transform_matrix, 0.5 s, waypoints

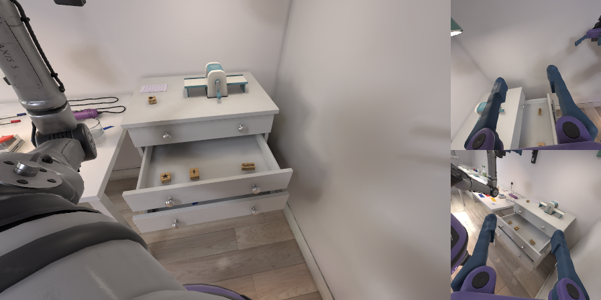R 437 -107 1113, 5 99 -15, 100 -6 -4, 100. L 354 389 1253, 80 -60 -10, -60 -79 -8, 75. Camera 108 47 1242, 60 42 -68, 57 -82 0
right matrix: 0.052 0.997 0.054 0.437 0.145 -0.061 0.988 -0.107 0.988 -0.044 -0.148 1.113; gripper: 0.100
left matrix: 0.035 -0.604 0.796 0.354 -0.125 -0.793 -0.596 0.389 0.992 -0.079 -0.103 1.253; gripper: 0.075

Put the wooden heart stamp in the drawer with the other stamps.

left matrix: 0.338 -0.147 0.930 0.416 0.046 -0.984 -0.172 0.508 0.940 0.101 -0.326 1.157
